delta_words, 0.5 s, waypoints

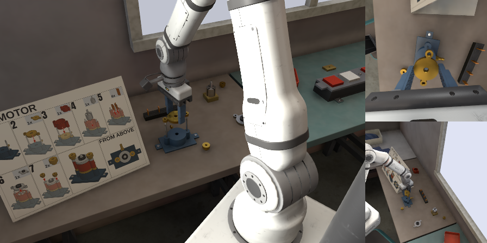R -37 581 713, 0 100 0, -60 0 80, 52. Camera 698, -2 65 76, 100 3 0

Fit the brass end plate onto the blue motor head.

R down 35 tipaway 0 close 10
